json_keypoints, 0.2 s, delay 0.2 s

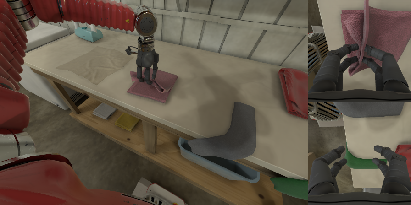R 459 -300 157, 0 0 -100, 100 0 0, 70, tips 18 -43 147, 18 43 147, -18 43 147, -18 -43 147. L 510 271 76, 2 0 -100, 100 6 2, 2, tips 18 11 144, 18 -8 143, -18 -10 144, -18 9 144. Camera 110 36 439, 59 30 -75, 46 -89 0
{"right": {"points": [459.1, -299.9, 276.9, 414.1, -299.7, 156.9, 503.9, -299.9, 156.8], "thumb": [18.4, -43.0, 146.7], "index": [18.4, 42.8, 146.5], "middle": [-18.4, 42.8, 146.5], "ring": [-18.4, -42.8, 146.5]}, "left": {"points": [507.5, 271.2, 195.6, 521.6, 272.0, 75.9, 499.3, 270.8, 75.3], "thumb": [18.2, 10.6, 143.6], "index": [18.4, -7.7, 142.6], "middle": [-18.4, -10.0, 143.5], "ring": [-18.4, 8.5, 143.6]}}

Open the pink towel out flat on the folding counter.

{"right": {"points": [459.4, -299.8, 276.8, 414.1, -299.6, 156.8, 504.4, -299.9, 156.8], "thumb": [18.4, -43.3, 146.7], "index": [18.4, 43.2, 146.5], "middle": [-18.4, 43.2, 146.5], "ring": [-18.4, -43.1, 146.5]}, "left": {"points": [506.2, 270.8, 212.6, 524.6, 272.0, 93.6, 504.7, 270.9, 92.2], "thumb": [18.2, -14.1, 129.2], "index": [18.4, 25.8, 119.4], "middle": [-18.4, 26.7, 119.3], "ring": [-18.4, -27.7, 118.9]}}
